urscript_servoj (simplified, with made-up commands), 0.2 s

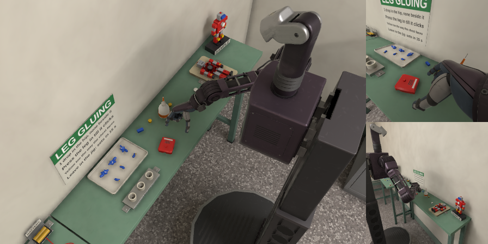R joints 6 41 -41 117 27 -45 56, 391 -57 62, -5 52 -85, 99 11 1, 48, tips 13 -2 104, 12 80 105, 5 37 62, -8 34 55, -18 33 50. Torso joints 732. Base. Camera -13 645 1228, 27 -51 -81, -88 -47 0
servoj([0.1065, 0.7235, -0.7183, 2.0484, 0.4704, -0.7802, 0.9691])
rq_move(103)
set_thumb([0.013, -0.002, 0.104])
set_index([0.012, 0.080, 0.105])
set_middle([0.005, 0.037, 0.062])
set_ring([-0.008, 0.034, 0.055])
set_little([-0.018, 0.033, 0.050])
set_torso([0.732])
set_base([0.000, 0.000, 0.0000])

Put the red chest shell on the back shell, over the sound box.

servoj([0.1995, 0.6729, -0.8142, 1.9375, 0.5538, -0.7217, 0.8490])
rq_move(104)
set_index([0.013, 0.081, 0.105])
set_middle([0.005, 0.037, 0.061])
set_ring([-0.009, 0.034, 0.055])
set_little([-0.017, 0.033, 0.049])
